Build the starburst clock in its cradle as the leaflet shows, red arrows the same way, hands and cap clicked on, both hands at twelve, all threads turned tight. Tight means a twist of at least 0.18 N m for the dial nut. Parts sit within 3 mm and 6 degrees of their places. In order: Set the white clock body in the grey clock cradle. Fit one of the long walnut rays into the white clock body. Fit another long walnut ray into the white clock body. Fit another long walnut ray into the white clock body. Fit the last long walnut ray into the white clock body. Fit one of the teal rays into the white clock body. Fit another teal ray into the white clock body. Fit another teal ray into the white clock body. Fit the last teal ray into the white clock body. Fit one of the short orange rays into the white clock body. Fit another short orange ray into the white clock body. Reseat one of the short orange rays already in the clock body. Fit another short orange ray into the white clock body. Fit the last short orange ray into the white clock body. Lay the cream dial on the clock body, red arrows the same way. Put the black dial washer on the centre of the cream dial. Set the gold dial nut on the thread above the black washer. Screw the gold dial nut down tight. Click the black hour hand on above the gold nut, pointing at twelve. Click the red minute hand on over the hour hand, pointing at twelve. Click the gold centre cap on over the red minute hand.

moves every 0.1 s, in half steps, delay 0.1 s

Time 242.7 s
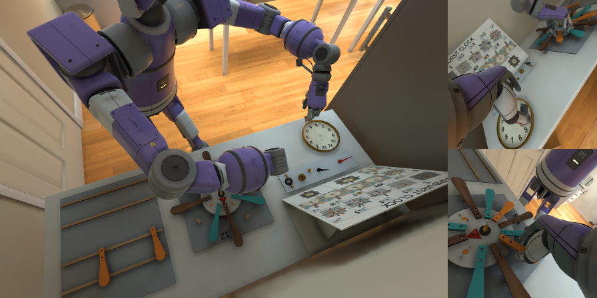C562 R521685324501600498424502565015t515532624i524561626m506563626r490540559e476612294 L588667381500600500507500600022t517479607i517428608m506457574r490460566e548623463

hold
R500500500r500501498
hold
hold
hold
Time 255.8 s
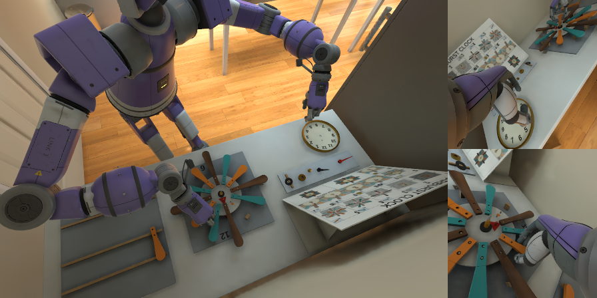C562 R491688289500600500577500436028t515525624i524568626m506569625r490541562e403619280 L588667381500600500507500600022t517479607i517428608m506457574r490460566e548623463

R497486499500498500500r500499504
R491464496500492500500
R472464481500474500500
R440484462500448500500
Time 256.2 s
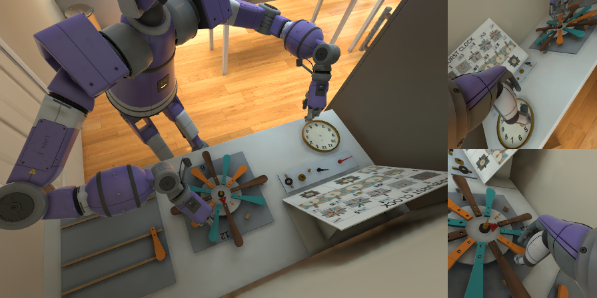C562 R488683287500600500582500443029t515525624i524569626m506569625r490540566e398613280 L588667381500600500507500600022t517479607i517428608m506457574r490460566e548623463

R421498452502434499500
R434500459502446499500
R452498467500458500500
R457500471500462500500
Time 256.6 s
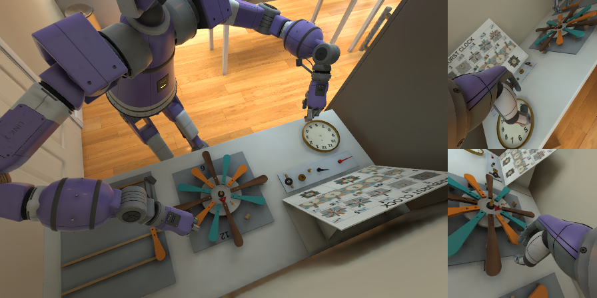C562 R474682279499600500598501482029t515525624i524569626m506569625r490540566e384599284 L588667381500600500507500600022t517479607i517428608m506457574r490460566e548623463

R458502473500464500500
R457502471500464500500
R455502472500462500500
R456502474500460500500
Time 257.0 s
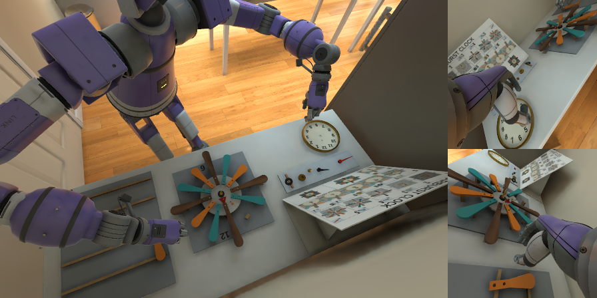C562 R464683272500600500600500509029t515525624i524569626m506569625r490540566e381595286 L588667381500600500507500600022t517479607i517428608m506457574r490460566e548623463

R458500473502460499500
R459502472502460499500
R464508476500464500500
R470514482500472500500
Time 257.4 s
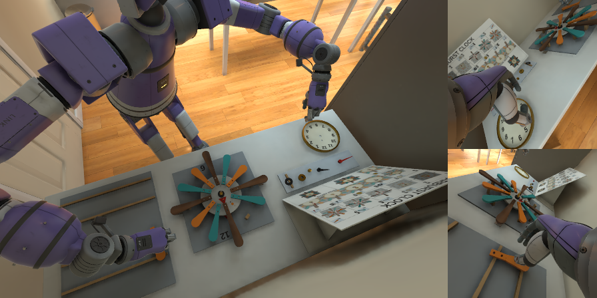C562 R455683266500600500593500537029t515525624i524569626m506569625r490540566e381596286 L588667381500600500507500600022t517479607i517428608m506457574r490460566e548623463

R484510491500484500500
hold
hold
R500500500
hold
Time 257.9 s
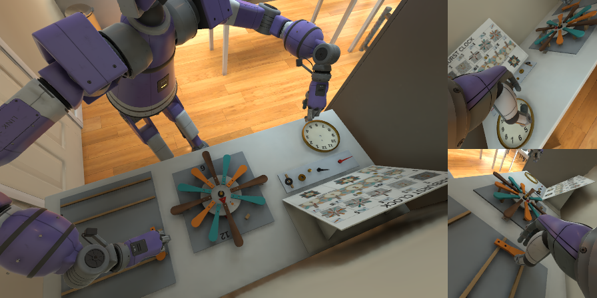C562 R453685265500600500590500543029t515525624i524569626m506569625r490540566e382597286 L588667381500600500507500600022t517479607i517428608m506457574r490460566e548623463

hold
R501516502
R502532504
R502536504
R501530502
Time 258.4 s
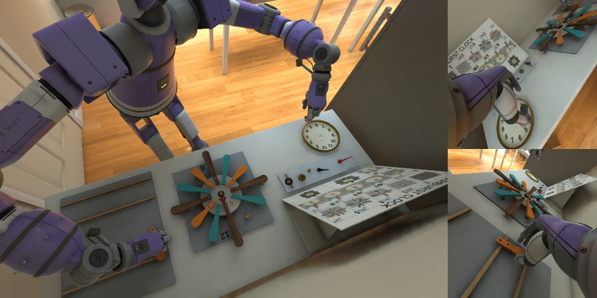C562 R454690266500600500590500543029t515525624i524569626m506569625r490540566e384599285 L588667381500600500507500600022t517479607i517428608m506457574r490460566e548623463

R498518501
hold
hold
R500500500
hold
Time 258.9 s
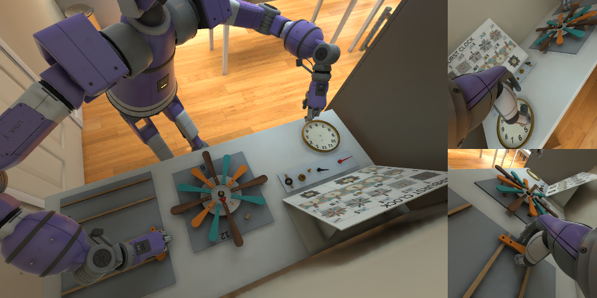C562 R453692266500600500590500543029t515525624i524569626m506569625r490540566e384600284 L588667381500600500507500600022t517479607i517428608m506457574r490460566e548623463

hold
Rt500505500i500494500m500495500
hold
Rt500505500i500494500m500495500
Rt500504500i500494500m500495500
Rt500504500i500494500m500495500
